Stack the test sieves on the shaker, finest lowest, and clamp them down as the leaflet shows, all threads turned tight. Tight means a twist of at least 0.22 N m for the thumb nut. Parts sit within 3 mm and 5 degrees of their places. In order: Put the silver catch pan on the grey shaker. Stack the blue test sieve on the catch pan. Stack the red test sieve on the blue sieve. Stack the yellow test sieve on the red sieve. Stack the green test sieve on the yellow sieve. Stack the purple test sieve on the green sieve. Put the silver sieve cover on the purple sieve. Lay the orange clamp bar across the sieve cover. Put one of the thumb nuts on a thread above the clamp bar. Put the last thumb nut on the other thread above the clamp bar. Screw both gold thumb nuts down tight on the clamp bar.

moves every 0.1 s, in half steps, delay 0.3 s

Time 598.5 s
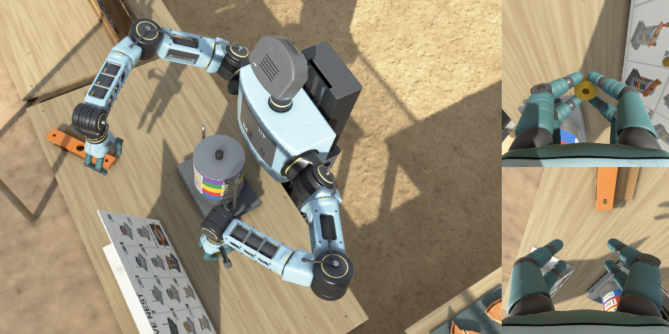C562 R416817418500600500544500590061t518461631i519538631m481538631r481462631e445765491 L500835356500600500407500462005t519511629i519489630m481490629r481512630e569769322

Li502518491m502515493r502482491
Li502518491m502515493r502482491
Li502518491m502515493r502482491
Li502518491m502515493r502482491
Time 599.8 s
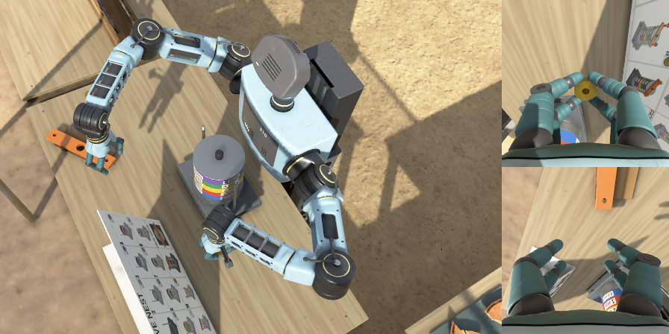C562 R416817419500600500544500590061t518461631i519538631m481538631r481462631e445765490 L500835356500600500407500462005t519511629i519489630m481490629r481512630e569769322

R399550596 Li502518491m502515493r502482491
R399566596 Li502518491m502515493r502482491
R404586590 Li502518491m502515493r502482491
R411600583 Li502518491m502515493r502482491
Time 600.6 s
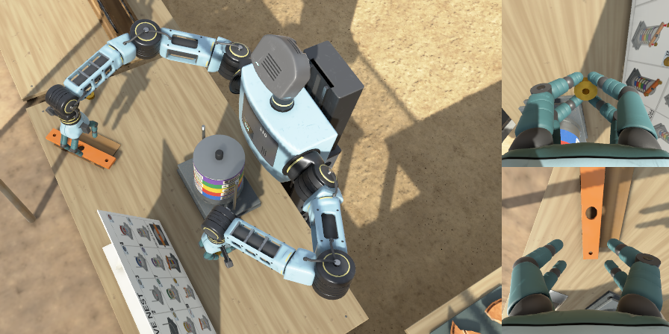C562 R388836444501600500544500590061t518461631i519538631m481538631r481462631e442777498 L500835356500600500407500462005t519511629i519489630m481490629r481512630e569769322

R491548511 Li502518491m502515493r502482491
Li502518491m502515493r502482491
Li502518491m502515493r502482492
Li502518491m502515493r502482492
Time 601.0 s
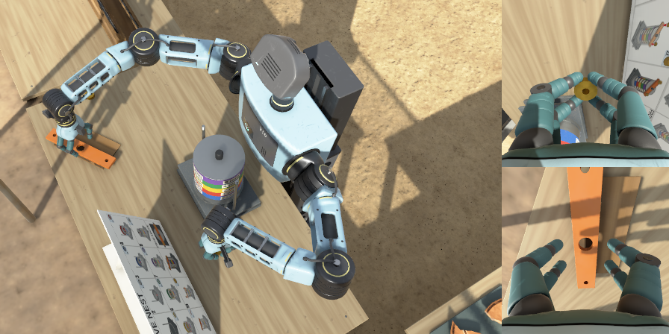C562 R382849449501600500544500590061t518461631i519538631m481538631r481462631e441783497 L500835356500600500407500462005t519511629i519489630m481490629r481512630e569769322

Li502518490m502515493r502482491
Li502518491m502515493r502482491
Li502518491m502515493r502482491
Li502518491m502515493r502482491
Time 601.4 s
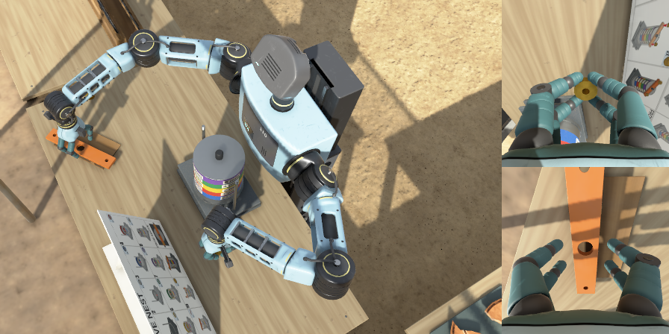C562 R382851449500600500544500590061t518461631i519538631m481538631r481462631e441784497 L500835356500600500407500462005t519511629i519489629m481490629r481512630e569769322

Li502518491m502515493r502482491
R503498499 Li502518491m502515493r502482491
Li502518491m502515493r502482491
Li502518491m502515493r502482491
Li502518491m502515493r502482491
Li502518491m502515493r502482491
Li502518491m502515493r502482491
Li502518491m503515493r502482491
R503500502 Li502518491m503515493r503482491
R503504502 Li503518491m503515493r503482491
R502510504 Li503518491m503515493r503482491
R501516503 Li503518491m503515493r503482491
R501520503 Li503518491m503515493r503482491
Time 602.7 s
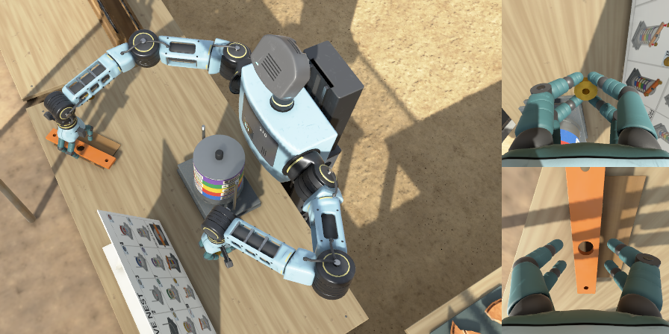C562 R383851449500600500544500590061t518461631i519538631m481538631r481462631e441784497 L500835356500600500407500462005t519511629i519489629m481490629r481512630e569769322

R502522501 Li503518491m503515493r503482491
R503520502 Li503518491m503515493r503482491
R503516502 Li503518491m503515493r503482491
R502512501t501508500i500492500m500492500r500508500 Li503518491m503515493r503482491
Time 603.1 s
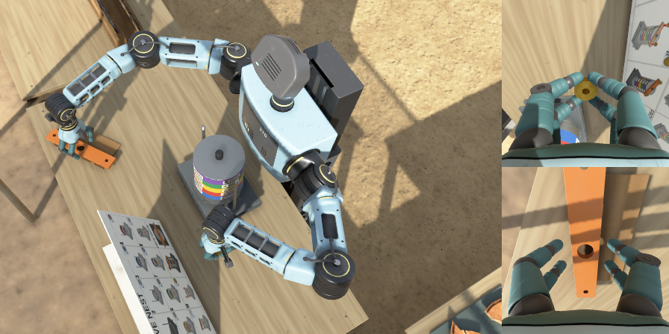C562 R382854449500600500544500590061t518461631i519538631m481538631r481462631e441785497 L500835356500600500407500462005t519511629i519489629m481490629r481512630e569769322

R502508501t501512500i500488500m500488500r500512500 Li503518491m503515493r503482491
R502506501t500512500i500488500m500488500r500512500 Li503518491m503515493r503482491
Rt500502499i500496499m500496499r500504499 Li503518491m503515493r503482491
Rt500509497i500485496m500485496r500515496 Li503518491m503515493r503482491
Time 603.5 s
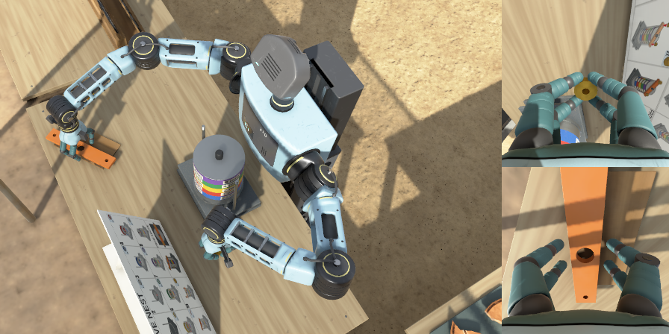C562 R382856449500600500544500590050t519467631i519533631m481533631r481467631e441786497 L500835356500600500407500462005t519511629i519489629m481490629r481512630e569769322

Rt500519494i500471490m500471490r500529490 Li503518491m503515493r503482491
Rt500527490i500461482m500461482r500539482 Li503518491m503515493r503482491
Li503518491m503515493r503482491
Li503518491m503515493r503482491
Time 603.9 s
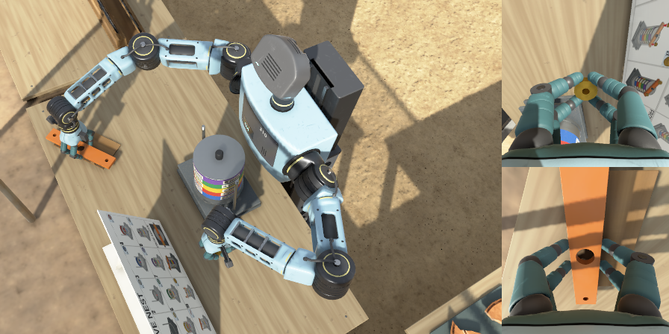C562 R382857449500600500544500590038t519473630i519527630m481527631r481473631e441786497 L500835356500600500407500462005t519511629i519489629m481490629r481512630e569769322

R504486500i500463483r500537483 Li503518491m503515493r503482491
R513452498500504500500m500463483e502474508 Li503518491m503515493r503482491
R528414495500508500500e507452525 Li503518491m503515493r503482491
R561384486500514500500 Li503518491m503515493r503482491
R594372478500518500500 Li503518491m503515493r503482491
R615370472500520500500t500524491r500536483 Li503518491m503515493r503482491
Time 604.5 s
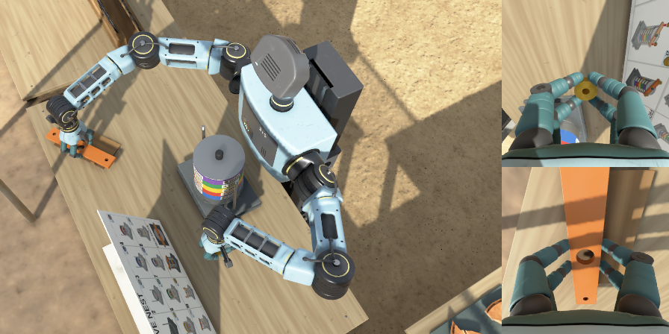C562 R384852449500600500545500589037t519474630i519527630m481527631r481473631e441783499 L500835356500600500407500462005t519511629i519489629m481490629r481512630e569769322

R624372469500520500500 Li503518491m503515493r503482491
R626374469501522498500 Li503518491m503515493r503481491
R628374470501522498500 Lt498491496i503518491m503515493r503481491
R628374470501522498500 Li503518491m503515493r503481491
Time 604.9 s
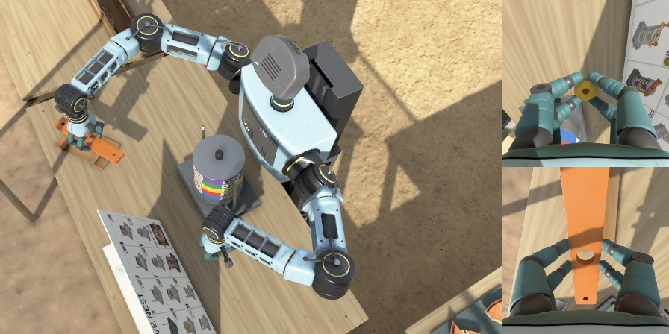C562 R399832445499600500554501584037t519474630i519527630m481527631r481474631e444773508 L500835356500600500407500462005t519511629i519489629m481490629r481512630e569769322

R631376469499520497500e520444505 Li503518491m503515493r503482491
R635382469499520497500 Li503518491m503515493r503482491
R642390466501522498500 Li503518491m503515493r503482491
R650404464501522498500 Li503518491m503515493r503482491
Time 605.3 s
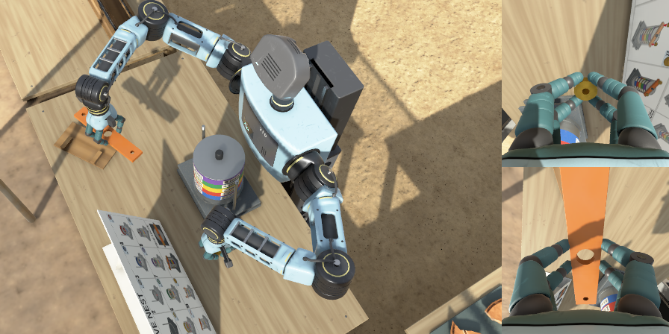C562 R419813440499600500564501577037t519474630i519527630m481527631r481474631e447765511 L500835356500600500407500462005t519511629i519489629m481490629r481511630e569769322

R655418462501522498500 Li503518491m503515493r503482491
R664436460501522498500 Li503518491m503515493r503482491
R668452460501522498500e524442458 Li503518491m503515493r503481491
R673468459499522497500e526440450 Li503518491m503515493r503481491
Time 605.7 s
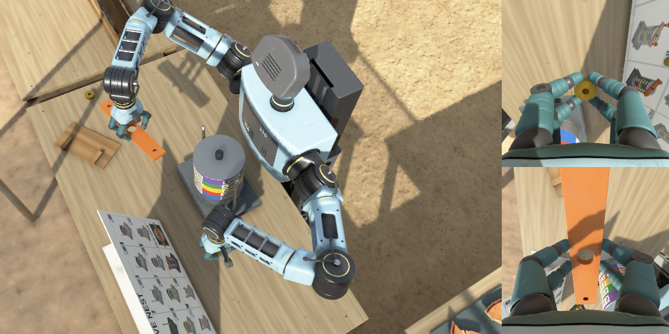C562 R441797434499600500572501569037t519474630i519527630m481527631r481474631e451756509 L500835356500600500407500462005t519511629i519489629m481489629r481511630e569769322

R675482460499520497500e531440442 Li503518491m503515493r503481490
R678492459499520497500e534442432 Li503518491m503515493r503482490
R672500461499520497500e541444424 Li503518491m503515493r503482490
R663512462499520497500e543448421 Li503518491m503515493r503482491
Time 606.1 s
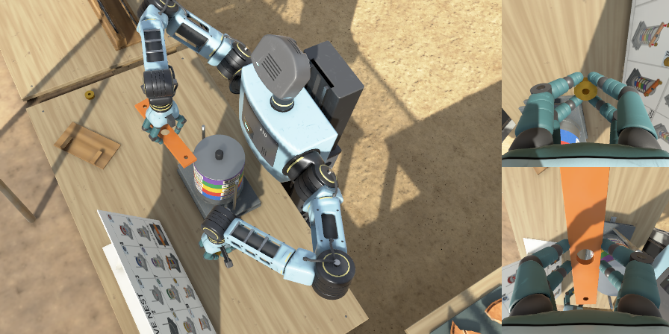C562 R467791427499600500580501560037t519474630i519527630m481527631r481474631e455747502 L500835356500600500407500462005t519511629i519489629m481489629r481511630e569769322

R641526468499518497500e540458426 Li503518491m503515493r503482491
R599536481e526476443 Li503518491m503515493r503482491
R558538492e511492465 Li503518491m503515493r503482491
R526526499e503502483 Li503518491m503515493r503482491
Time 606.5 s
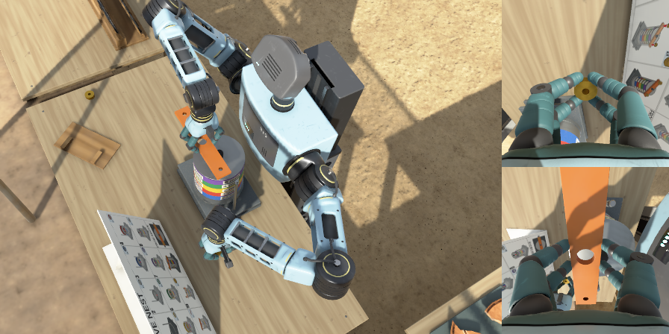C562 R493793421498600500586501551037t519474630i519527630m481527631r481474631e461738490 L501835356500600500407500462005t519511629i519489629m481489629r481511630e569769322

Re500504493 Li503518491m503515493r503482491
R503504502 Li503518491m503515493r503482491
Li503518491m504515493r503482491
Li503518491m504515493r503482491
